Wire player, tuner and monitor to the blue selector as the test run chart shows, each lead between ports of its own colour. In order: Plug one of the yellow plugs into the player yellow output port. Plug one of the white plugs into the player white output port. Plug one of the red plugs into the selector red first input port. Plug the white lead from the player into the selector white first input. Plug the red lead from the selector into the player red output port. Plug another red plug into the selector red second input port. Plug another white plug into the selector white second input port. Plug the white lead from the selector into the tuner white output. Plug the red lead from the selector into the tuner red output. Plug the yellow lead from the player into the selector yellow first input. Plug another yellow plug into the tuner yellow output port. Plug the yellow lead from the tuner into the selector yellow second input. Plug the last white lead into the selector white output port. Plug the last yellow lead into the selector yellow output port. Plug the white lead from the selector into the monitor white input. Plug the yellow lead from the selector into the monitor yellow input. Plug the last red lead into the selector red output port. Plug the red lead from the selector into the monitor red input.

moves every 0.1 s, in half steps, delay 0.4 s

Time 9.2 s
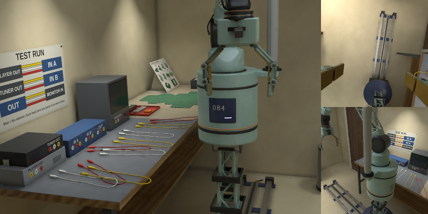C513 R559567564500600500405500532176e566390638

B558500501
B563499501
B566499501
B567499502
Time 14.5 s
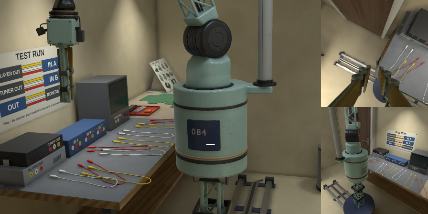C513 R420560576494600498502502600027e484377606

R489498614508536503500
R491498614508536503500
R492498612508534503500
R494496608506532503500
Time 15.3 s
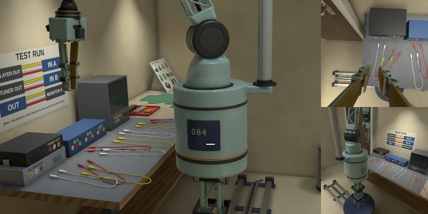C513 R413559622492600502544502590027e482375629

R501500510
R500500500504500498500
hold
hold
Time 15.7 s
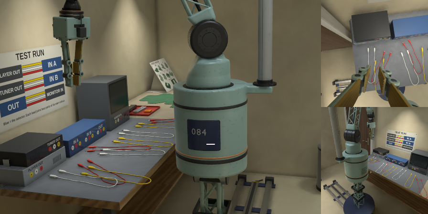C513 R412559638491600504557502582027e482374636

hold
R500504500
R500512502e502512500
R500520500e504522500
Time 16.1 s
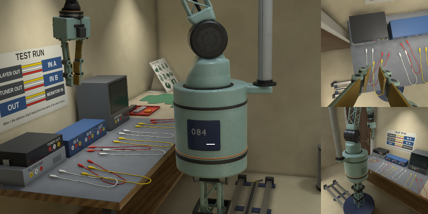C513 R412559640492600506558500581027e482375636

R500530500e506530501
R500536500e504536500
R500546500e500544500
R500552500e496548500
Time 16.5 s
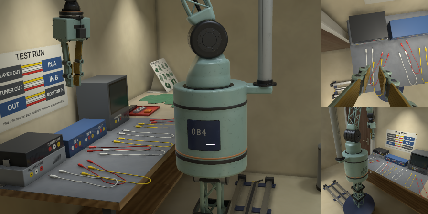C513 R412560640492599506558500581027e482375636

R500558500e490550501
R500552500e494546499
R500544500e500542500
R502540500e502542500
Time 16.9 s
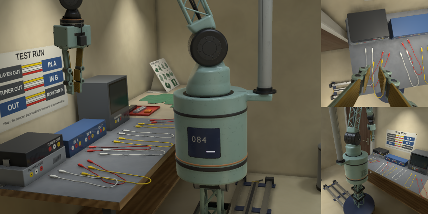C513 R412566640492599506558500581027e482383636

R500544500e500542500
R500544500e502542500
R500544500e502544500
R500544500e502544500
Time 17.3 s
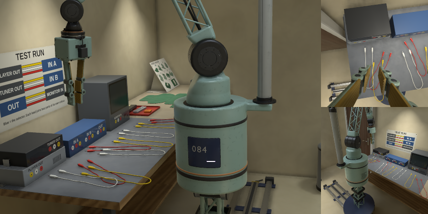C513 R412578640492599506558500581027e480393636

R500544500e502544500
R500544500e502544500
R500546500e500544500
R500544500e502544500
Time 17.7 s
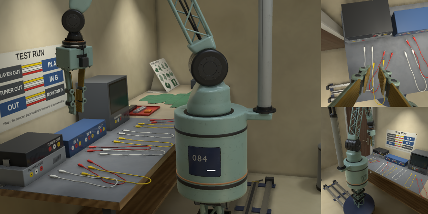C513 R412587640492599506558500581027e481402636

R500544500e502544500
R500544500e502544500
R500546500e500544500
R500544500e500544500
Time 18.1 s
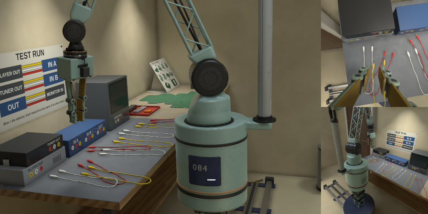C513 R412597640492599506558500581027e480412636

R500544500e502544500
R500546500e500546500
R500544500e502544500
R500546500e500544500
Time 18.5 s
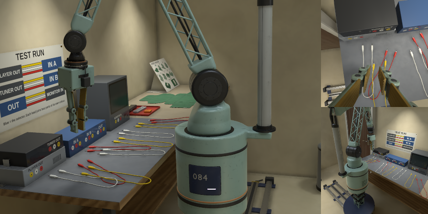C513 R412606640492599506558500581027e481421636

R500544500e502544500
R500544500e502544500
R500544500e502544500
R500540500e506542501
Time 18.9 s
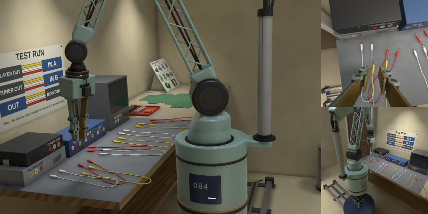C513 R412615640492599506558500581027e481431636

R500534500e512540499
R500524500e512530499
R500516500e506518501
R500508500
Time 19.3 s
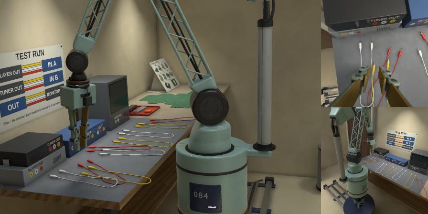C513 R412625640492599506558500581027e481440636

hold
hold
hold
R504518498498500500495
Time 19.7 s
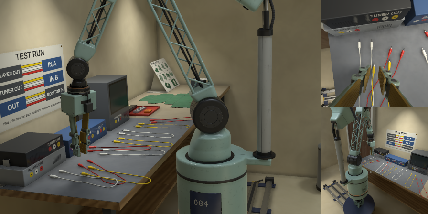C513 R412630640492599506558500581027e483447636

R509538495496498498500
R511560491496496496500
R513568489495496493500
R513564491495496493500
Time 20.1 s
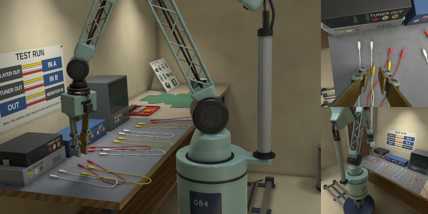C513 R412631640492599506558500581027e482447636

R509554495
R506542497
R502534498
R500518498
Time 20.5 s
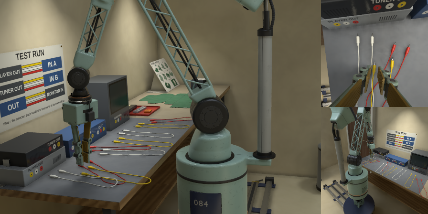C513 R414639639494600504557500582022e472451636

hold
hold
hold
R500500500500500500478
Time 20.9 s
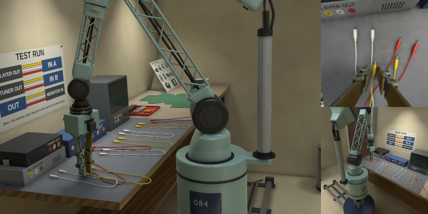C513 R416650638497600502556500583022e462457636

hold
hold
hold
hold
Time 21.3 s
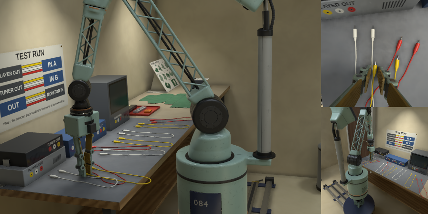C513 R416652637496600502556500583022e461457636

hold
hold
hold
R496480498
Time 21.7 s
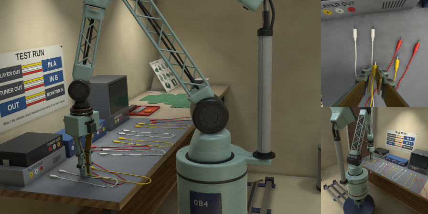C513 R416652637496600502556500583011e461457636

R491456495
R477430489
R460422481500498500500
R437432473502488502500
R415454464504478504500
R402482461503474506500
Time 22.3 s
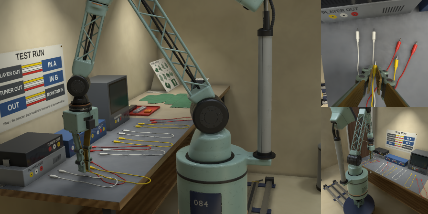C513 R414646637496600502556500583011e465455636

R399500463503476510500
R407520468501478512500
R420530475501482510500
R433538485501488508500
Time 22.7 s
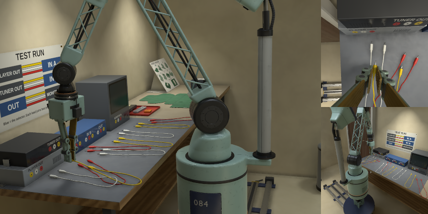C513 R403634632495600503549500587011e473451632

R445540490
R458540495
R472534499
R486520502
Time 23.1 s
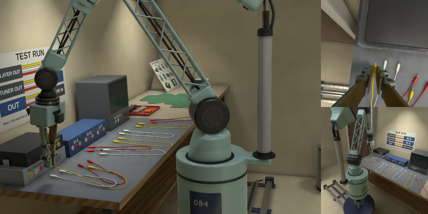C513 R382637624490599504534499594011e462457628

R494506501
R500500500
hold
R498502500
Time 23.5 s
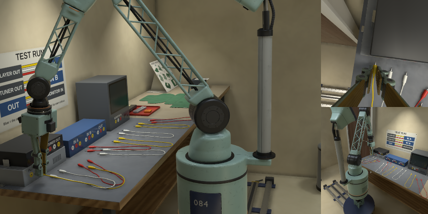C513 R374644623489599504533500594011e452463627

R492502503
R483502504
R479502506
R479502508
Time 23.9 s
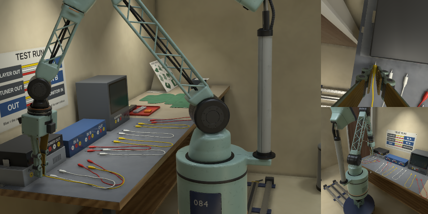C513 R374645623488599504533500594011e451464627

R477500508
R477500508
R481500506
R488500503
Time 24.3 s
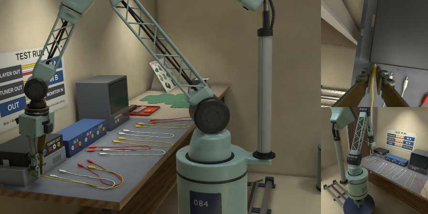C513 R371645624488599504533500594011e449465627

R498500500
R502500496
R504500496
hold
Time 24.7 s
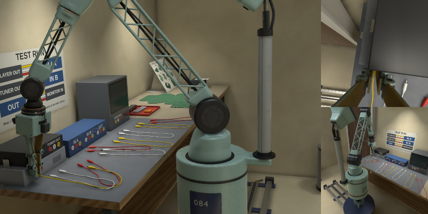C513 R369645625489599504533500594011e448466628

hold
R504500498500500500511
hold
hold
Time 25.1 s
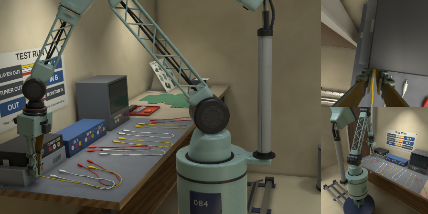C513 R369645625487599504533500594011e448466628

hold
R504492502
R509476505
R519458512498502498504
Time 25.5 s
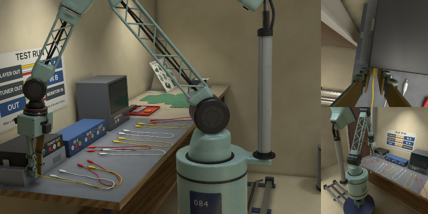C513 R369645625487599504533500594022e449465628

R529448525498506498500
R538450540498508498500
R541460549498510496500
R535474546500510496500
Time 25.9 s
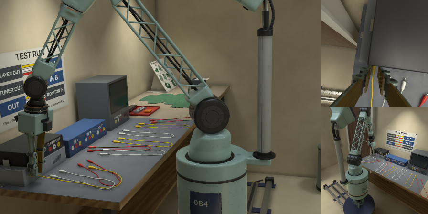C513 R370643625487599504533500594022e451464628

R526484537500510496500
R516492522
R505498511
hold
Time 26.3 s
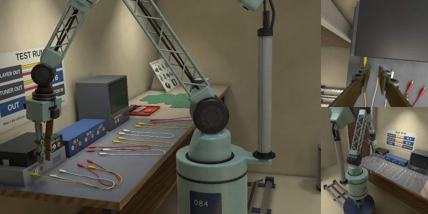C513 R378632634488599503539501592026e461457633

hold
R502518496502500498497
R507536495
R509558493
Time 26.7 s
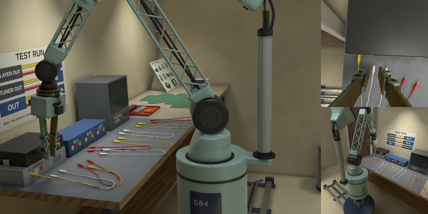C513 R381631638490599504542501591026e464455636

R513566493
R511566493
R509558495
R504544496
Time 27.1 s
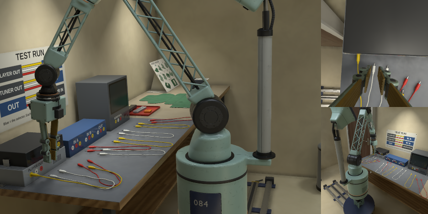C513 R382636637491599505542500591023e462457635

R502534498
R502516498
R500506500
hold
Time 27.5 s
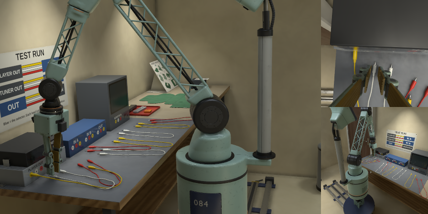C513 R384649636491599505542500591023e452462634

R500500500500500500477
R500500500
hold
hold
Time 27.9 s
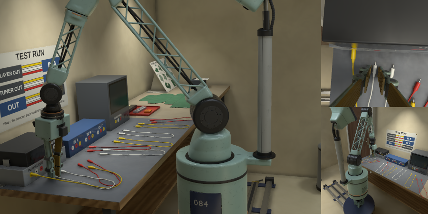C513 R384652636490599505542500591023e449465634

hold
hold
hold
hold
R500480498
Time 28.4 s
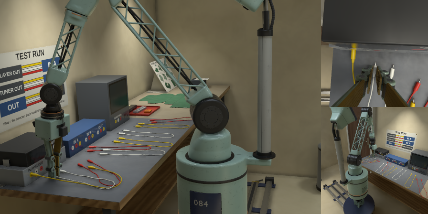C513 R384652636490599505542500591011e449465634

R501460494
R499436488500496500500
R492434481500490500500
R480466478500488498500
R466510480498488498500
R463536490498492498500
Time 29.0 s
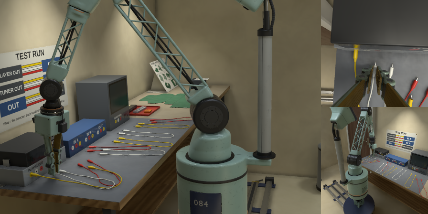C513 R384647635490599505542500591011e452463634

R474530499
R488516503
hold
hold
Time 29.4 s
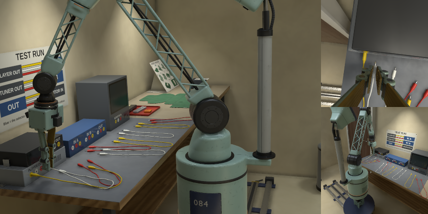C513 R379642631491600504534499594011e456460632

R500500500
hold
R496500502
R487500505
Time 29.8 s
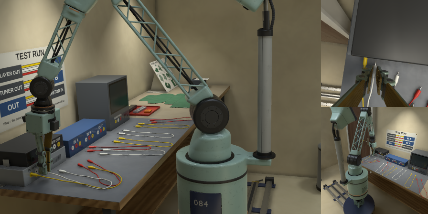C513 R377645631491599503533500594011e451464632

R481500506
R477500508
R477500508
R477500510
R479500508
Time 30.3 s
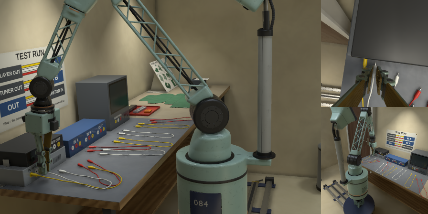C513 R376645632490599503533500594011e451464632

R483500506502500504500
R494500501
R502500498
R504500498
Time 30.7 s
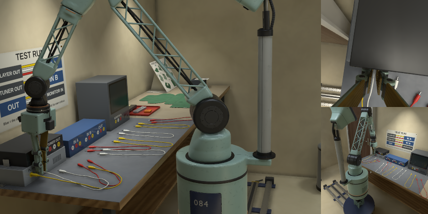C513 R372645633492600503533500594011e448465633

hold
hold
R504500500500500500511
hold
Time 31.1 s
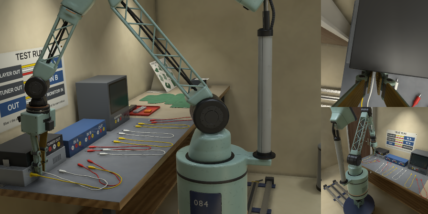C513 R371645633490599504533500594011e449465633

hold
hold
hold
hold
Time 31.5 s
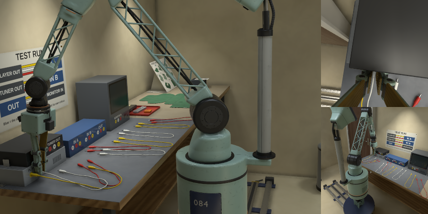C513 R371645633490599503533500594011e449465633

R504488500
R511468505
R526448517500502500504
R542438535500508500500
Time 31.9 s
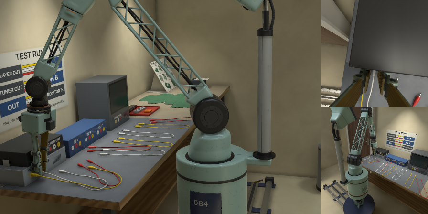C513 R372645633490599503533500594022e449465633

R559446553500516498500
R567468570500524498500
R571490582500530498500
R575498587502530498500
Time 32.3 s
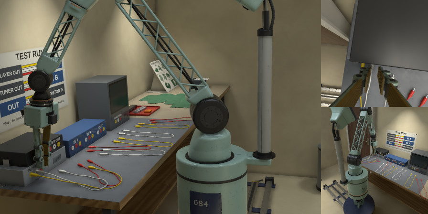C513 R375638636489599503534500594025e454461634

R575498587502530496500
R575498587502530496500
R571498584502530496500
R570498578502530496500
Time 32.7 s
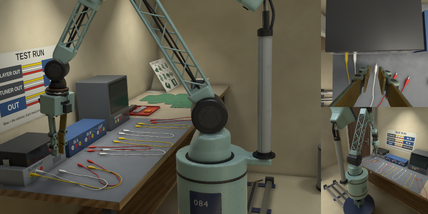C513 R389632651489599504550502587026e467454641

R559500565504524496500
R543500549504518496500
R525500529504512496500
R511500513
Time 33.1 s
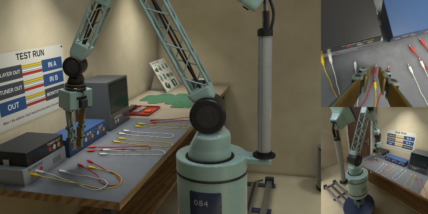C513 R404631668490599505567503574026e476450649

R502500504
hold
hold
hold
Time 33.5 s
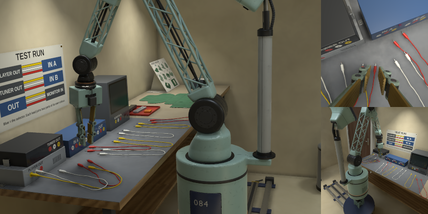C513 R412631677492599507575502566026e481448654

hold
R500500502
hold
hold
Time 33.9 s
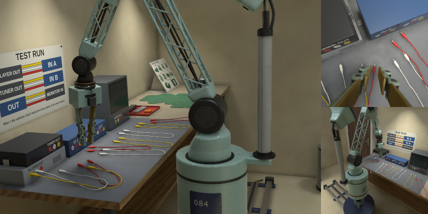C513 R412631677493599508575500566026e481448653

hold
R502518496500498500497
R507536493500498500497
R509556489500498500497
R513564487500498500500
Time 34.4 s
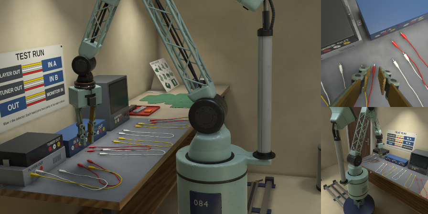C513 R412631677493599508575500566026e481448653

R509566491500498500500
R507558493
R502544496
R500532498
